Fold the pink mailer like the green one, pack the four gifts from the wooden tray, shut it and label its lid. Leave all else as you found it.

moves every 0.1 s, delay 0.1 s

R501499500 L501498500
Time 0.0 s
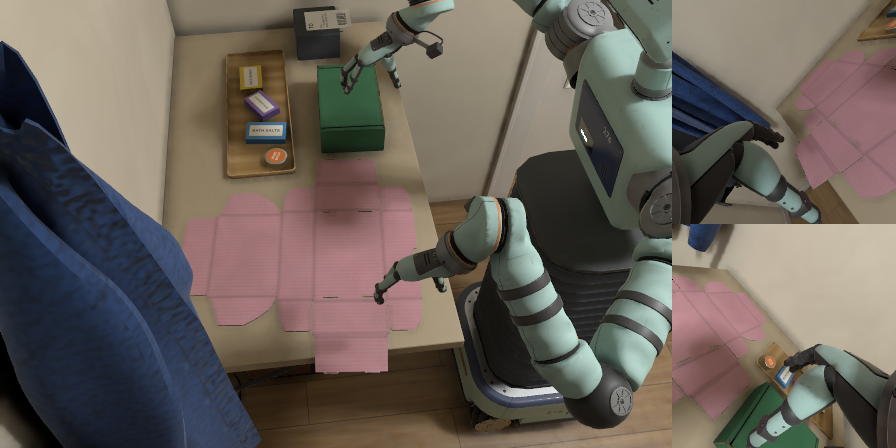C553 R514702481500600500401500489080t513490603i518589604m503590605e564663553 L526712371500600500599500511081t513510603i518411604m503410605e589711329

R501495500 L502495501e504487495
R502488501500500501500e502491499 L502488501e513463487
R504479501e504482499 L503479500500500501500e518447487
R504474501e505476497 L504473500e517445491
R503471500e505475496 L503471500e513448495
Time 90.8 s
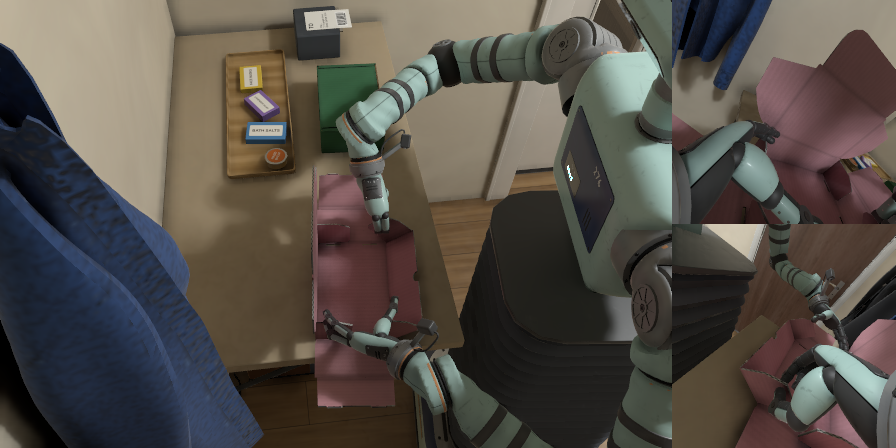C553 R520740424521598500500500400000t515530590i516542591m506536560e554706503 L507734377489522597597482515081t512520598i518401599m503402600e592727293

R491502495
R488504496501500500500m500500497
R488506498 Lm484497498
R487507500
R487508500m500500498
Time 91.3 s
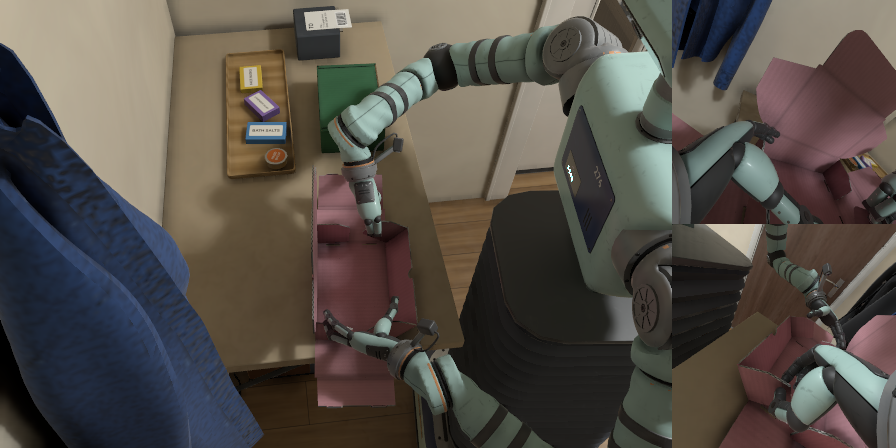C553 R515741423521598500500500400000t515530590i516542591m506536556e550706499 L507734376489522597597482515081t512520598i518401599m503401599e592727293

R488509500 Lm484497498
R488509500
R489510500m500501498 Lm485498499
R490510500 Lm485499499
R492508500
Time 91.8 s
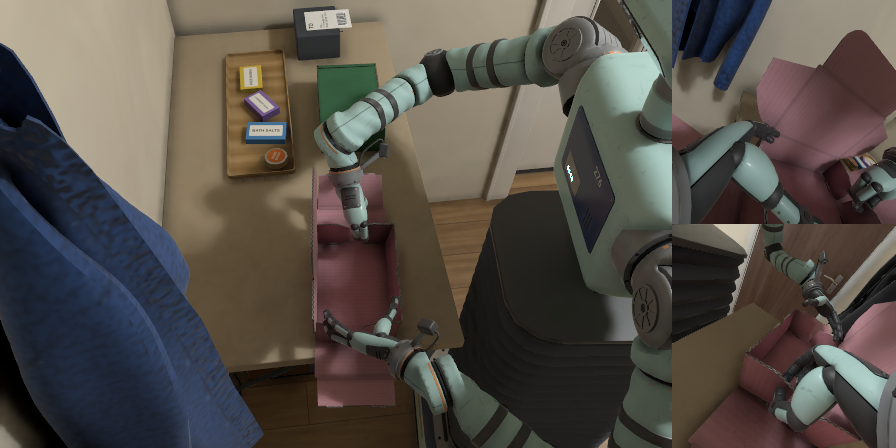C553 R509746423521598500500500400000t515530590i516542591m506537554e549707495 L507734376489523597597483515081t512520598i518401599m503400600e593727293

hold
Lm485500498
L500506500
hold
L501509500500501501500m486500498
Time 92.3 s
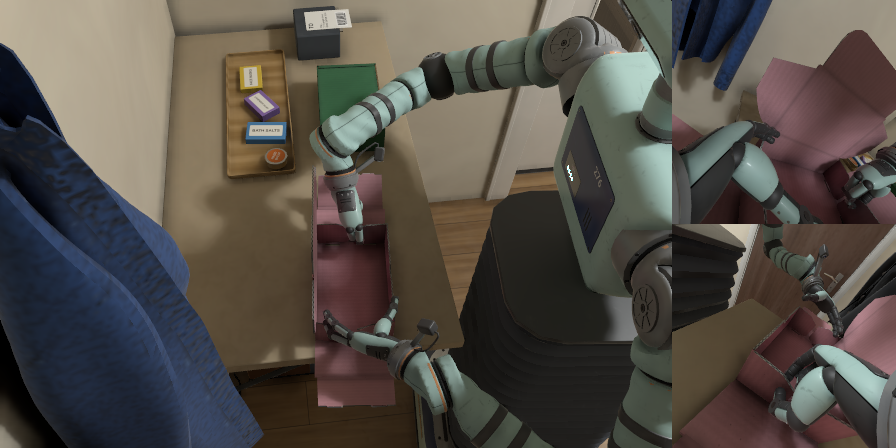C553 R508747423521598500500500400000t515530590i516542591m506538553e548708495 L507734376489523597597483515081t512520598i518401599m503400600e593727293

L504512499500503508500
L505514498500504511500
L503514498499504512500
L502514498499504513500m487503499
L502514498499504512500m488504500
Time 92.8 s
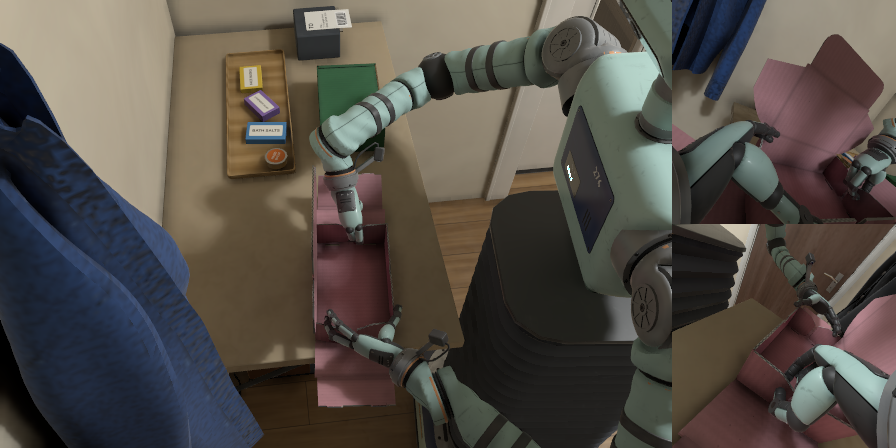C553 R508747423521598501500500400000t515530590i516542591m506538553e548708495 L509737376489522597599508510081t516520598i518401599m501398599e589721287

L502512498499503507500t495499501m489505501
L500508499t493498501m490507502
Lt497498501m491508502
Lt496497501m491509503
Lm492509503
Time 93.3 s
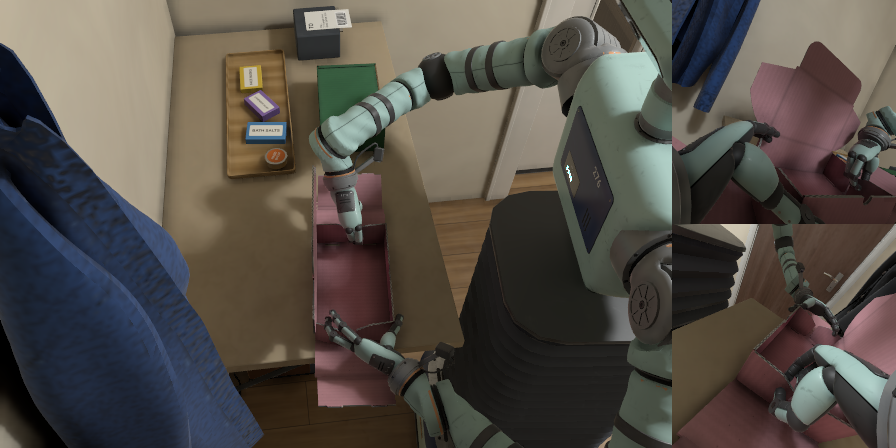C553 R508747423521598501500500400000t515530590i516542591m506537553e548708495 L509740375489523597598520506081t514521598i518401599m501397598e586718285

Lt498496501m492510503
R500498500t502510495i502491494 Lm492510503
R500496500t500501500i500499500 Lt499496501m492510503
R500495500t500499500i500501500 Lt498496501m492510503
Rt500498500i500502500 Lm492510503
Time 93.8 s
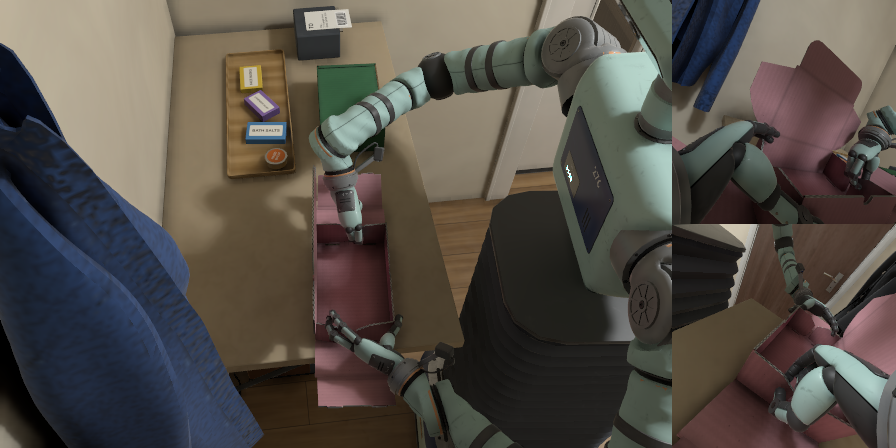C553 R508747423521598501500500400000t514530591i516542592m506537553e548707495 L509740375489523597598520506081t514520597i518401599m502399599e586718285

R498492500t500497500i500502500 Lt497496501m493510502
R495480500i500503500 Lm493510502
R495468506498500503500t500493500i499511500m500499503 Lt497497501
R497461519493502508500t499489500i498515500m500500505
R499460530490503513500t499487501i498517500e523495531
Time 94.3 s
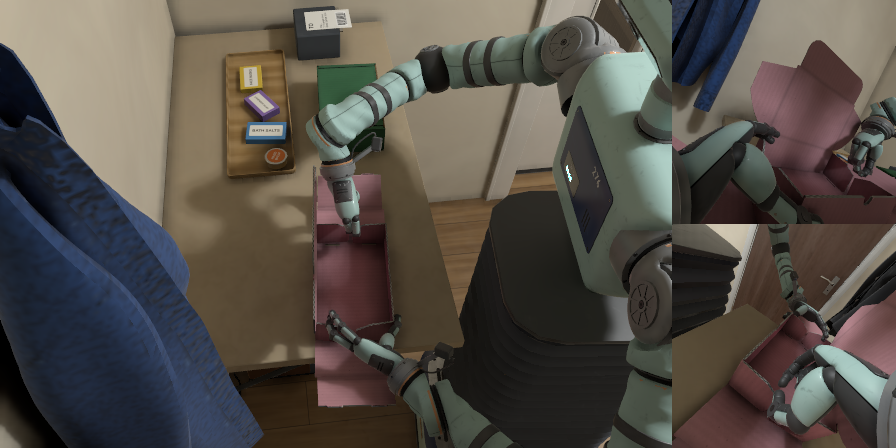C553 R506736424517599498500498400006t514525591i516549592m506537554e548702501 L509740375489522597598520506081t513518598i518401599m504402600e586718285

R498465538489503515500i498511500m499500505 Lt499499501m492508503
R496472543488503514500t500497500m499500505 Lt501500501
R493478547488503514500t500500499 Lt503501501
R494486539491502512500m500500503 Lt504501500
R497494520496501506500 Lt503500500
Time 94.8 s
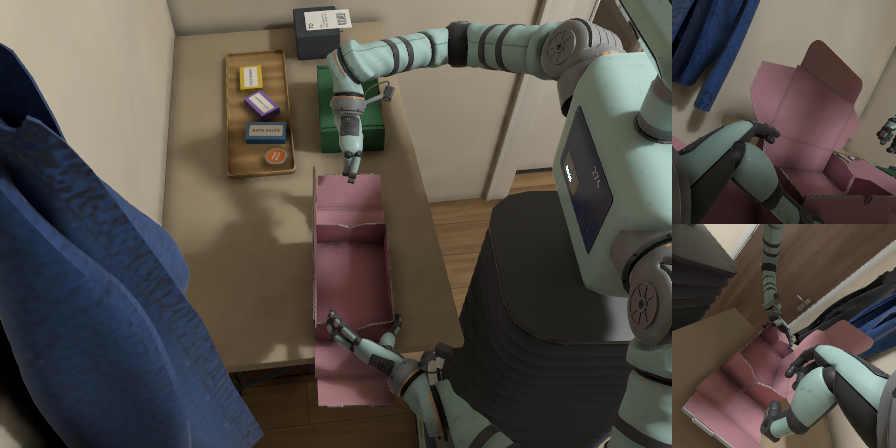C553 R502720446490597477497476403022t513515591i513563592m505537561e566702515 L509740375489523597598520506081t514519598i518401599m504401600e586718285

R499498505
hold
R500499499500500500500
hold
Lm491509502
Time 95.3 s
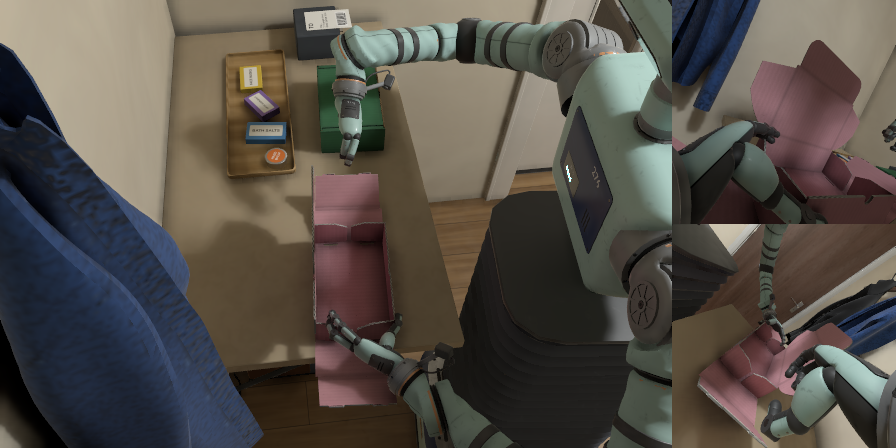C553 R502719449486596474498474403022t513515591i513563592m505537563e567702516 L509740375489522597598520506081t516519598i518401599m504401600e586718285

Rt500500501i500502502m500500501
Rt501495508i500508509m499501513
Rt501485513i501518513m499515532
Rt500478512i502522510m498541540 Lt500500501
Rt501480506i504515505m499550530
Rt499487501i502508500m499541513
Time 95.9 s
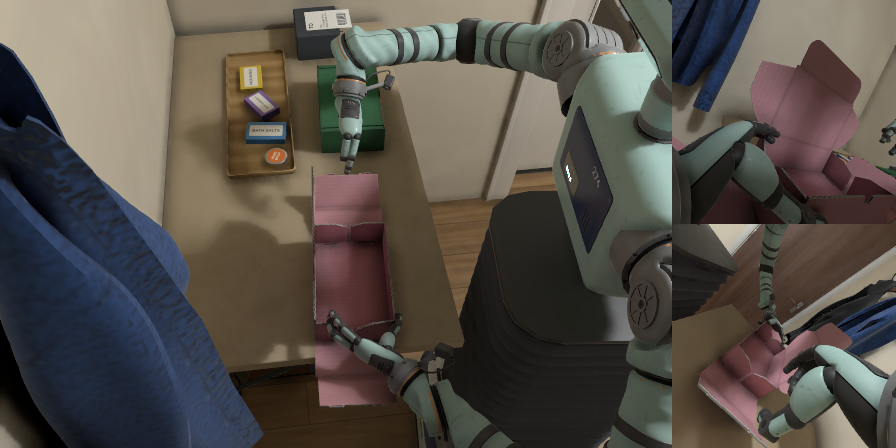C553 R502720449486596474498474403060t514498604i514584605m504558600e567702516 L509740375489522597598520506081t516520598i518401599m504401600e586718285

Rt499494499i503503500m500520501 Lt500499500m491508501
Rm500508499
Rt499501501i501498501m500500499 Lt499498500
R499503508498499501500t499507501i500492501m500494500 Lt500498501
R497508520496498501500t500511501i500486501m500488500 Lt499499501
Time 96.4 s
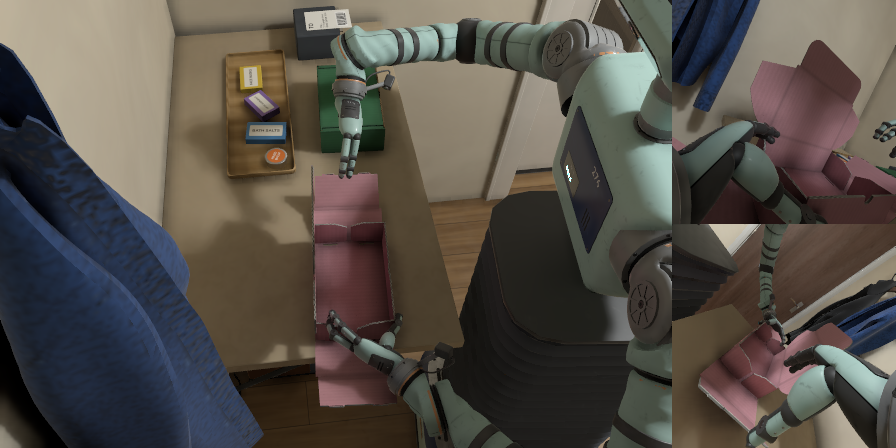C553 R502720449486596474498474404080t513490603i518588605m503588605e567702516 L509740375489522597598520506081t516520598i518401599m504402600e586718285

R496511527495497501500t500512501i500487500m500488500
R496512528495497502500i500490500m500488500 Lt501498500
R496512528495497502500t500506499i500490500m500488500 Lt500498500m491507502
R496512527495497502500t500504498i500495500m500495500
R497518518496497501500t500507499i500496500m500495500
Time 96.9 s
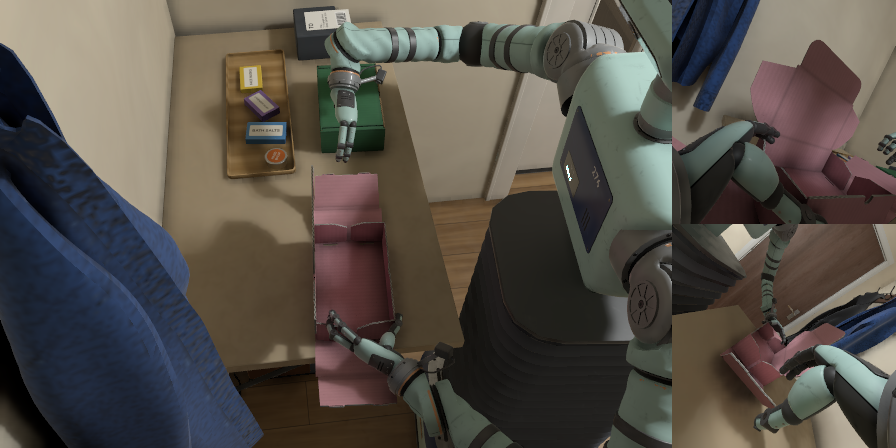C553 R499726464485592463504464407053t513504605i518569606m503570605e571705516 L509740376489523597598520506081t516519598i518401599m504402600e586718285

R498525505496498500500t500501500m500498500 Lt500499501
R499525492495499500500t500509500i500492499m500494499
R501520482495500500500t500503500i500498500m500498500 Lm490508503
R501512477496500500500t500505500m500499500
R501505476497499500500
